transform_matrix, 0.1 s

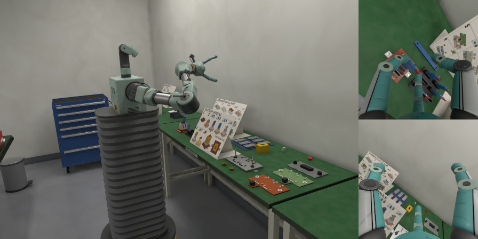R 504 -242 1388, 94 32 -7, 33 -94 3, 142, tips 0 -82 147, 71 41 147, -71 41 147. L 604 428 960, 64 15 -75, 77 -14 62, 53, tips 0 40 146, 27 -16 151, -28 -15 152. Base. Camera -335 -1757 1504, 36 90 -24, 92 -39 -6
right matrix: 0.057 0.327 0.943 0.504 0.055 -0.945 0.324 -0.242 0.997 0.033 -0.072 1.388; gripper: 0.142; thumb: 0.000 -0.082 0.147; index: 0.071 0.041 0.147; middle: -0.071 0.041 0.147
left matrix: 0.010 0.769 0.639 0.604 0.979 -0.137 0.150 0.428 0.203 0.625 -0.754 0.960; gripper: 0.053; thumb: 0.000 0.040 0.146; index: 0.027 -0.016 0.151; middle: -0.028 -0.015 0.152
base: 0.000 0.000 0.000

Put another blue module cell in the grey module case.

right matrix: 0.057 0.326 0.944 0.504 0.054 -0.945 0.324 -0.242 0.997 0.033 -0.071 1.388
left matrix: 0.010 0.769 0.639 0.604 0.979 -0.136 0.149 0.425 0.202 0.625 -0.754 0.954; gripper: 0.038; thumb: 0.000 0.040 0.147; index: 0.024 -0.015 0.151; middle: -0.025 -0.015 0.151
